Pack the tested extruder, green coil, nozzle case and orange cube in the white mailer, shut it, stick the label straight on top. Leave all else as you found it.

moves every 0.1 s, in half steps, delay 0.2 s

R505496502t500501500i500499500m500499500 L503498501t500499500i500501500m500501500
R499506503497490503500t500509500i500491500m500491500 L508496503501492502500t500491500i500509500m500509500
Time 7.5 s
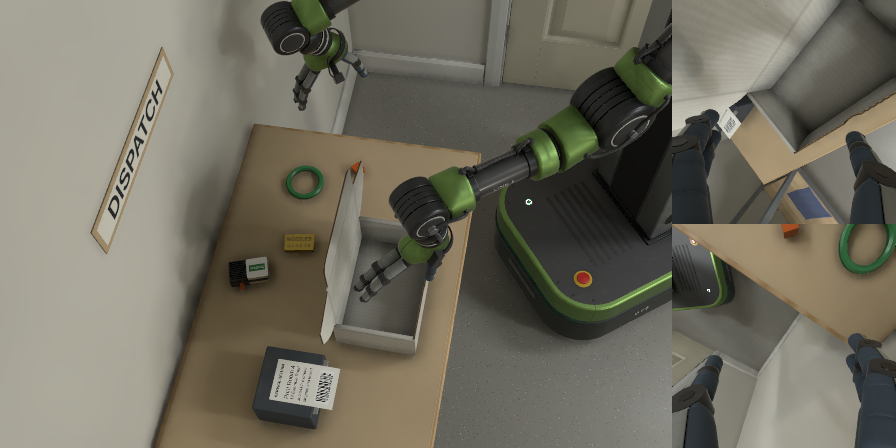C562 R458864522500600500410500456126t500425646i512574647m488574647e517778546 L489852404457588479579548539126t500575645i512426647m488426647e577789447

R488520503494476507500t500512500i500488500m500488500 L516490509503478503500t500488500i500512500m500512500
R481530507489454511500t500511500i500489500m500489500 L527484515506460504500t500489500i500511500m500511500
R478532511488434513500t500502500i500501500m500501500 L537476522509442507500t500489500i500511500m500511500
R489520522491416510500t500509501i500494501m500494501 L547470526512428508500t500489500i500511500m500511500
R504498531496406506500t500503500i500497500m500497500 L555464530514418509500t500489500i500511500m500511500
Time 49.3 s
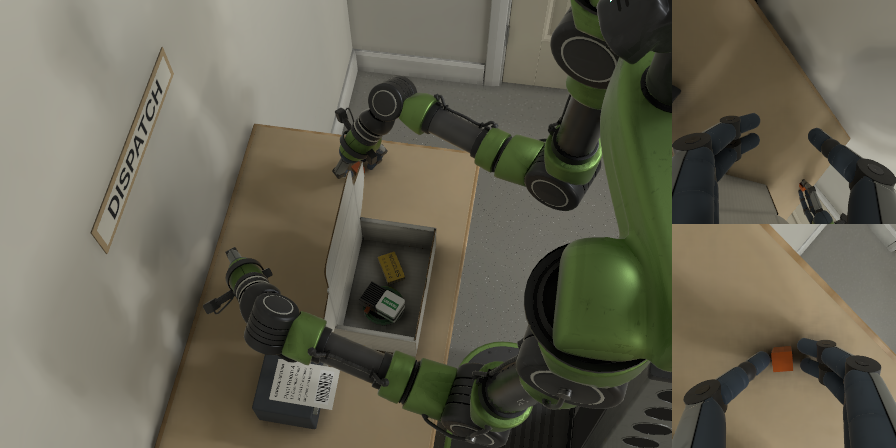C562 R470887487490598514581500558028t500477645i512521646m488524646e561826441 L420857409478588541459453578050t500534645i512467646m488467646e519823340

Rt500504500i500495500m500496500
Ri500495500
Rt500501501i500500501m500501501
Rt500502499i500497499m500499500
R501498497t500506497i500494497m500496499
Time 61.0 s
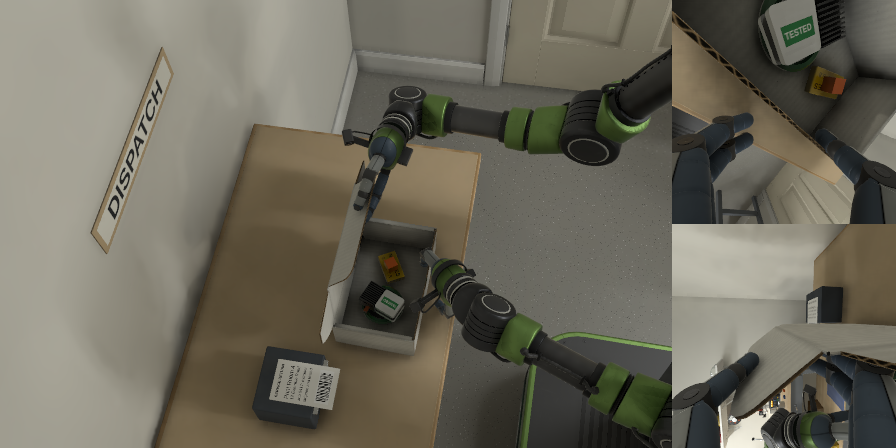C562 R474833432457521412491596527050t500465645i512531646m488532647e576818457 L506879416478588542459453578064t500541645i512461646m488461646e596826331

R518522502527506545500
R518530502527508545500i500504501
R518540502526510537500
R515550500519512525500i500507501 L502496499
R513560499507512508500i500508501 L496478501
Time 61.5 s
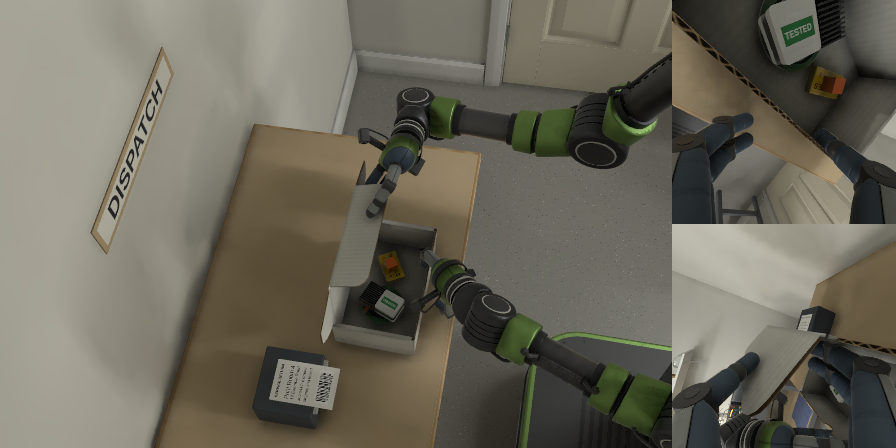C562 R477838432446520418465583544048t500465645i512528646m488532647e580820456 L506879416478588542459453578063t500541645i512461646m488461646e596826331

R508562499498512494500i500508501 L493454498t500499500i500504500m500504500
R506550498494510491500t500504500 L490424491499502503500i500512500m500512500
R504526499t500503500i500500499m500499500 L489406477497506508500t500501500
R503488497497500493500t500506499i500494499m500496499 L480404450493520524500t500499500i500507500m500507500
R505458496496498489500t500510498i500490498m500493499 L468414420487536542500t500493500i500500499m500500499
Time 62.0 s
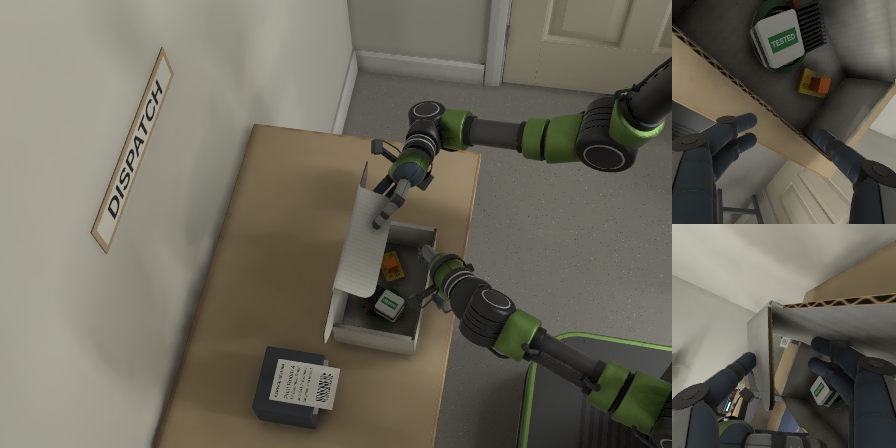C562 R478847432440520423467582547055t500463646i512537647m488532647e582821455 L504869415477588541460453579054t500540645i512469646m488469646e596826331

R502446499487500479500t500513497i500490498m500492498 L446432401484550556500t500497500i500503500m500503500
R501448502481504469500t500501500i500501500m500504500 L423450393485558566500t500490500i500504500m500504500
R498454507475508458500t500497501i500505501m500506501 L398464390489562571500t500498499i500502500m500502500
R499460513470512452500 L381474386492564572500t500493499i500505500m500505500
R505466535473516453500t500497501 L375476386494562576500t500495500i500502500m500502500
